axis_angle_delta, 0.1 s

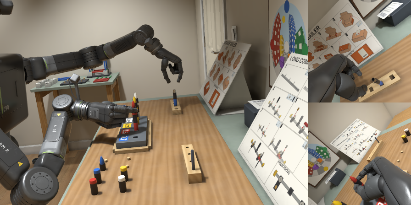R 488 -30 115, 90 39 -18, 40 -92 0, 1, tips 15 36 123, 16 59 125, 7 45 63, -10 42 56, -22 42 51. L 644 294 140, 0 0 -100, -100 0 0, 13, tips 15 -27 124, 15 -67 125, 7 -43 74, -10 -40 66, -21 -39 59. Base. Camera 581 -996 371, -2 97 -24, 100 0 -10

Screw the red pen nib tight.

right position: 0.1 0.0 0.0; rotation: -0.26 -0.25 -0.93 0.2; gripper: 0.0; thumb: 0.2 0.9 -0.4; index: 0.2 -1.0 -0.4; middle: 0.0 0.0 0.0; ring: 0.0 0.0 0.0; little: 0.0 0.0 0.0
left position: 0.0 0.0 0.0; gripper: 1.3; thumb: 0.0 0.0 0.0; index: 0.0 0.1 0.0; middle: 0.0 0.0 0.0; ring: 0.0 0.0 -0.1; little: 0.0 0.0 0.0
base: 0.0 0.0 0.0
